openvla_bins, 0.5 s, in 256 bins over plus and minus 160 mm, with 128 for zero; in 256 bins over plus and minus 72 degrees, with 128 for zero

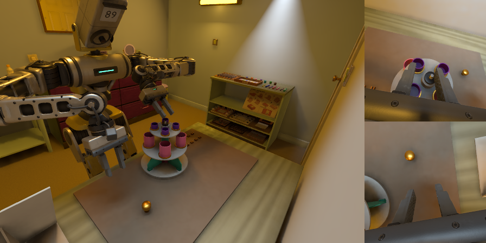R -206 144 546, 16 94 30, -61 33 -72, 37. L -61 -33 713, 57 80 -19, -66 31 -69, 35. Base. Camera 547, 6 -89 -46

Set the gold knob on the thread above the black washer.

185 179 132 142 125 146 120 170 105 197 145 124 146 80 128 128 128
